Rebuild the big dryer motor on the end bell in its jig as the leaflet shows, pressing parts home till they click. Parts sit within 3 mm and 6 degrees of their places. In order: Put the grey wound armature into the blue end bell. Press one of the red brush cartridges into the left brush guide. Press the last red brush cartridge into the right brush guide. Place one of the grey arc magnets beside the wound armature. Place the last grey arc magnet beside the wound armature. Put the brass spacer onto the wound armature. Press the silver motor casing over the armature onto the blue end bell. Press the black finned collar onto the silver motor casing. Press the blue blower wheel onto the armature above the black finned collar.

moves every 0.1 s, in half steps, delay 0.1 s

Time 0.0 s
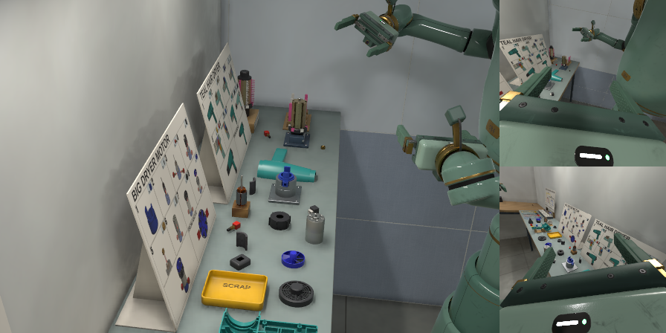C528 R572625670428507431434461564110e678631682 L588625523498506600600507501110e659622450

hold
B502499497
B508497489
B515495479
B521492470
B527490462
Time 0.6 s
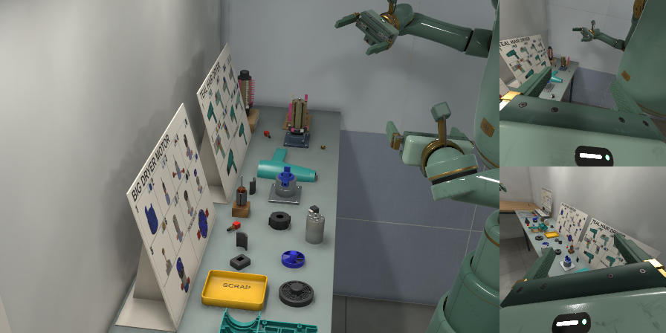C528 R572625675426507434437461567110e678631682 L582625527502506600600507497110e653622451

B530488457
B532487455
B531488456
B528489460
B524491467
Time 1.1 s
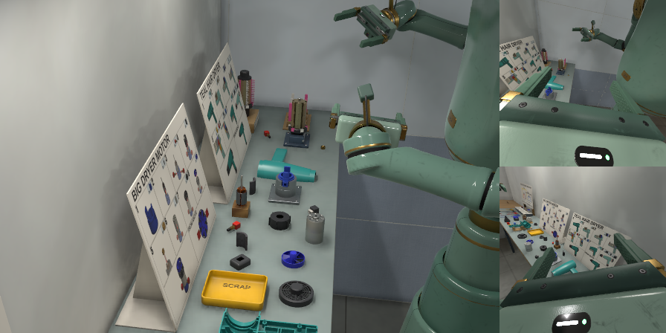C528 R572626695416507446448461576110e679631685 L560625547518507598598507482110e619622460

B518494476
R502498499 B510497486
hold
L505498497
hold
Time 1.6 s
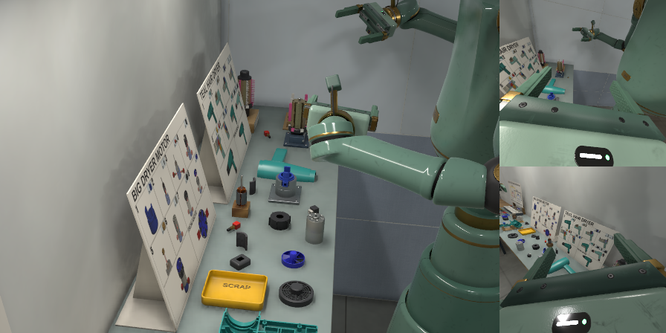C528 R574625702413507451452461579110e679631686 L552625555524506597597507476110e603622466

hold
hold
hold
hold
hold
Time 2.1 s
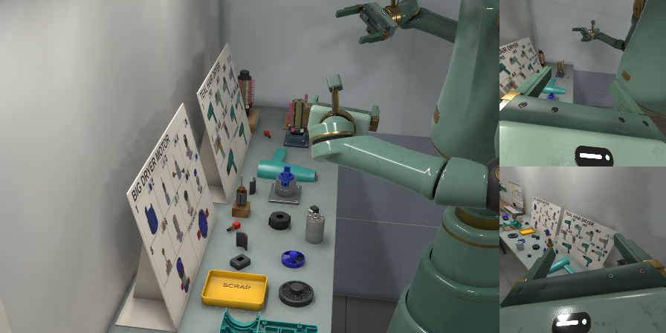C528 R574625702413507451452461579110e679631686 L553625555523506597597507476110e603622466

R500498500e499506502 L500498500e499506498
Re501514504 Le497512495
Re500520506 Le496520493
Re500524508 L500496500e494524492
Re500528508 Le494526492
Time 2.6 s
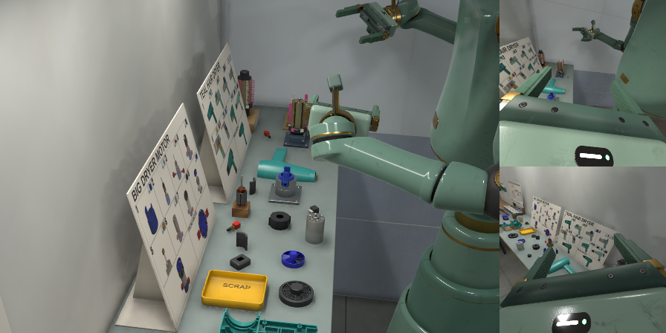C528 R574625702413507451452461579110e680633687 L553625555523507597597507476110e603625465

Re498530508 Le492528492
Re497528510 Le492526492
R500500500e498524508 L500500500e493524494
Re498520506 Le495520495
hold
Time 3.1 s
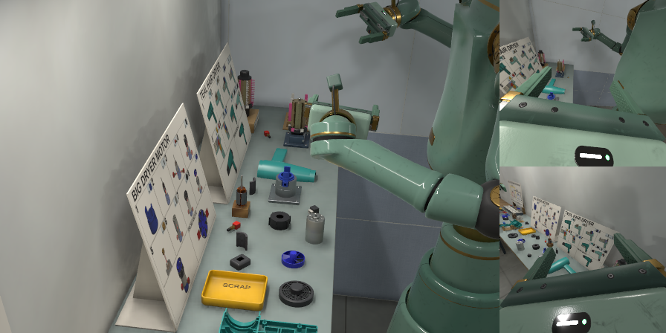C528 R574625702413507451452461579110e679640689 L553625555523507597597507476110e601631463

hold
hold
hold
hold
Re500506500 L500502500e498504499
R500506500 L500506500e498510499
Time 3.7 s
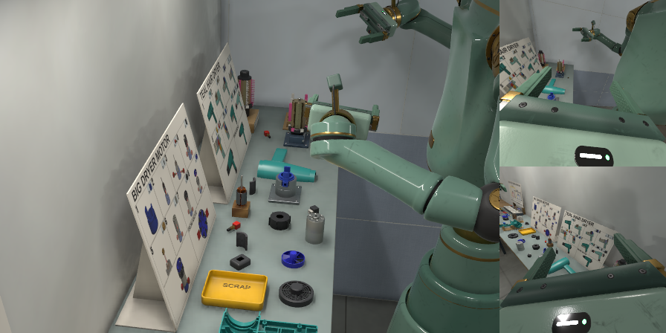C528 R574625702413507451452461579110e679642689 L553625555523507597597507476110e600632463

R500516500e500516500 L500514500e499518498
R500526500e500524500 L500526500e499526498
R500540500e499536498 L500540500e499538498
R498550499e497544495 L500550500e499544498
R498556499e498546493 L498556499e501548498
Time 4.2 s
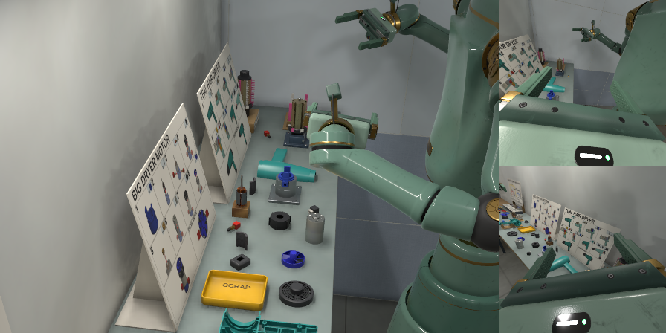C528 R574631702413507451452461579110e679647689 L553631555523507597597507476110e600638463

R500552500501500498500e497544495 L500554500e499546498
R500546500e497542495 L500546500501500498500e499544498
R500542500e497540495 L500542500e499542498
R500540500e497540495 L500540500e497540497
R500542500e499540496 L500542500e497540497
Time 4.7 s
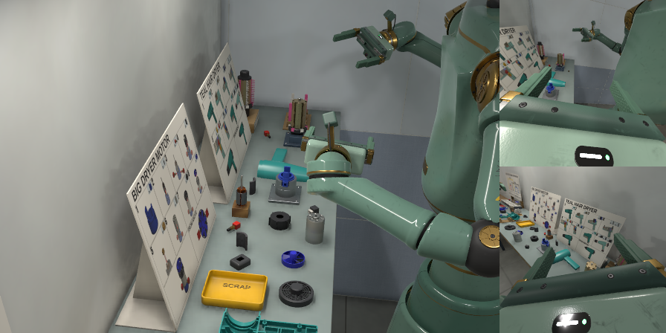C528 R573644702413508451452461579110e678658688 L552644555523506597597506476110e600650462

R500540500e499540496 L500540500e497540495
R500540500e497540495 L500540500e497540497
R500542500e497540495 L500540500e499540498
R500540500e497540495 L500542500e499540498
R502542501e498540493 L502542501e499542498
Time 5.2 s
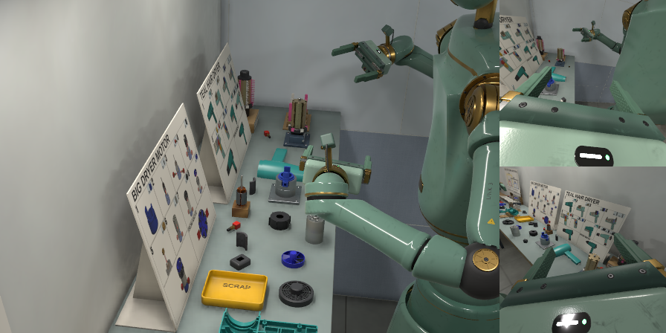C528 R573655702413508451452461579110e678669687 L552655555523506597597506476110e599660461

R502540499e498540493 L502540499e499540498
R501538498e495540495 L502538499e497538495
R500538500e495542495 L502538501e497540497
R502536501e495542495 L500536500e497542497
R502526501499500502500e495538495 L502526501499500502500e497538497
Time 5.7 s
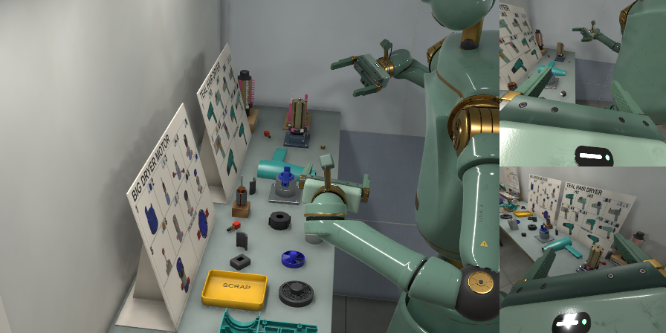C528 R573666702413508451452461579110e677679685 L552665555523506597597506476110e599670460

R502512499e497524497 L502514499e499524498
L502502499e500508500
hold
L502500501
hold
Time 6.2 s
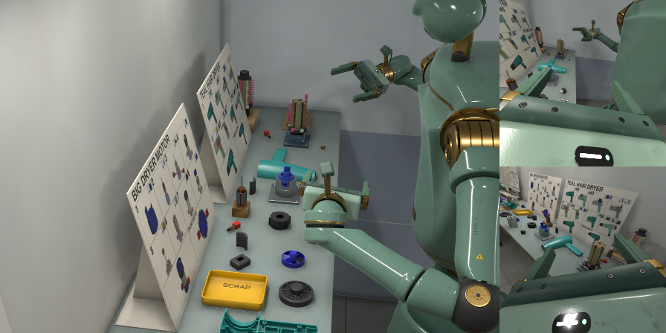C528 R574669702413507451452461579110e676684684 L553669555523507597597507476110e598675460

hold
L478506515494500500493
L452512533487498501481
L429516550479496501500
L419518557475494502488
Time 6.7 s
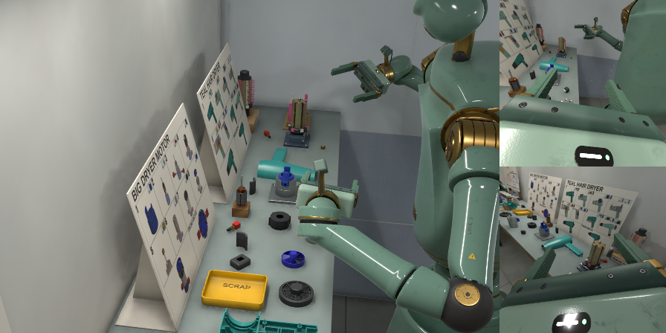C528 R574669702413507451452461579110e676684684 L548670558523511597597506476091e593676462

L412518560472494503500
L412520560472492503488
L410520559473492501500
L410520559473492501489
L410520559472494503500
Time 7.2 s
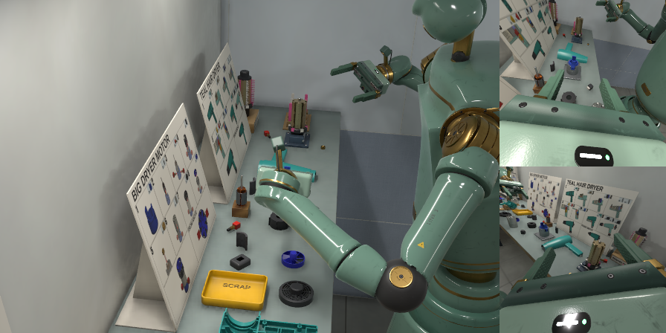C528 R574669702413507451452461579110e676684684 L526675574519533593598503479067e568677476

L412520558472494503489
L417518555474492504500
L428518547477492502500
L448522534483494502500
L465524522489496501500
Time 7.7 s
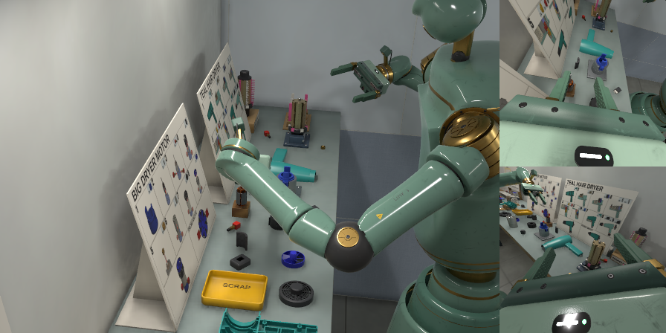C528 R574669702413507451452461579110e676684684 L505680588514553584599500483045e549669494

L483518510
L495510503498500501503
hold
L502500501500500500497
hold
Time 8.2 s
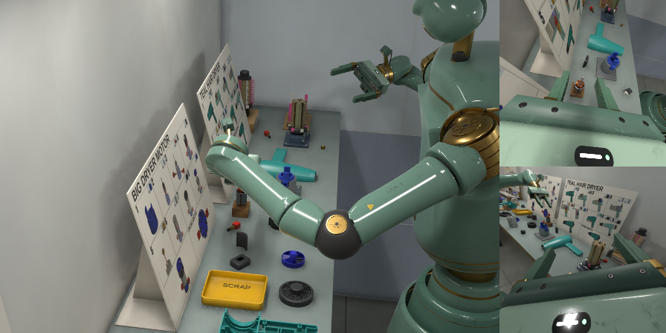C528 R574669702413507451452461579110e676684684 L500684591513557581599500484048e546668499

hold
hold
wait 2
L503520503
L504540509
L505554514500498500500
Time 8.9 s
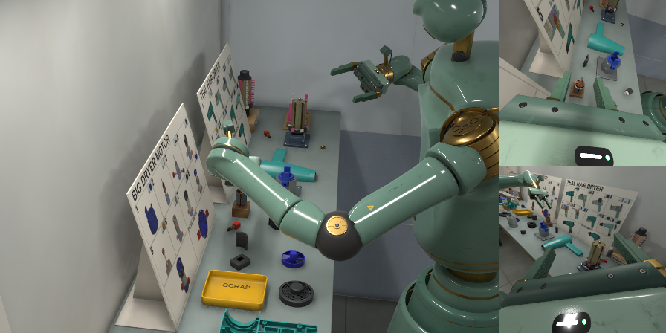C528 R574669702413507451452461579110e676684684 L501686592513557581599500484043e546669499

L504552516
L505548514
L503540513
L503534511
L502524509
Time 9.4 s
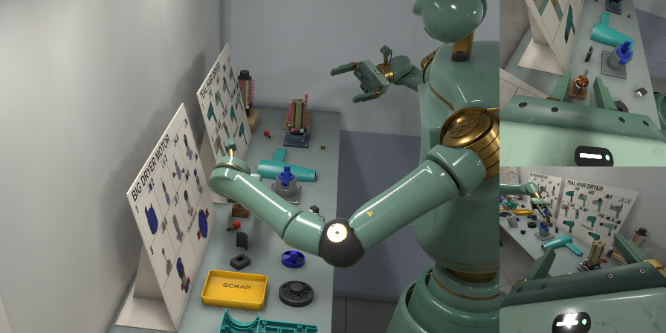C528 R574669702413507451452461579110e676684684 L502699596512557581599500485043e548674502

L501514504
hold
hold
L502498499499500502460
L502498499499500502460
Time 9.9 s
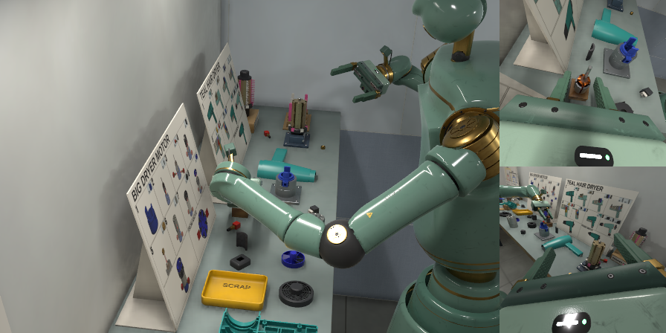C528 R574669702413507451452461579110e676684684 L502701596512557581599500485043e549676503

L500498500500500500468
hold
hold
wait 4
L502496501
hold
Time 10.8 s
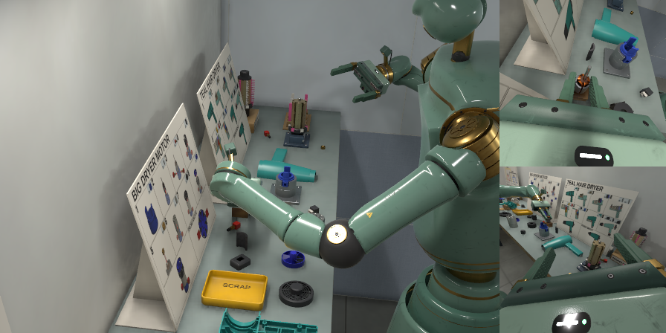C528 R574669702413507451452461579110e676684684 L502701597512557581599500485025e549676503

hold
hold
L500474500e498496501
L502450501
L507438506
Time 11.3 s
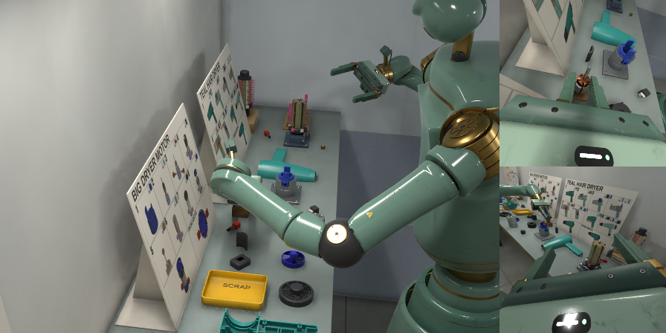C528 R574669702413507451452461579110e676684684 L502698597512557581599500485025e549675503

L515442512
L541448533
L566456555
L581460569
L583462569
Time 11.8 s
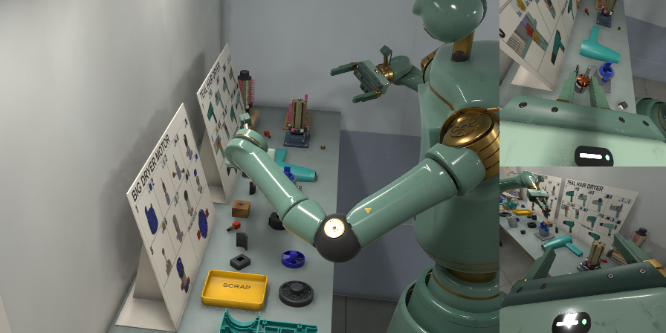C528 R574669702413507451452461579110e676684684 L512685605512557581599500485025e547672503

L578464564
L570470558
L555486543
L536502528e503514521
L517508513e505514512
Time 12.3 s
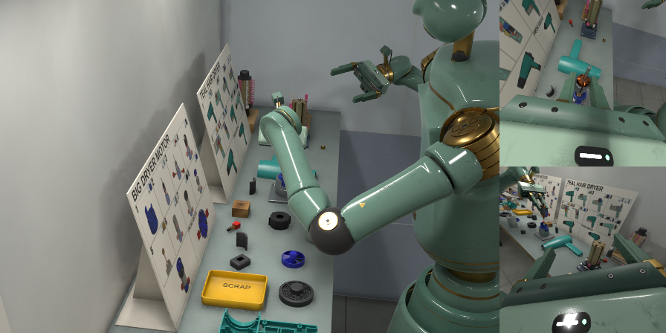C528 R574669702413507451452461579110e676684684 L529679619512557581599500485025e546673510

L507506504
L502502501
hold
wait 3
L501502498
L501506498
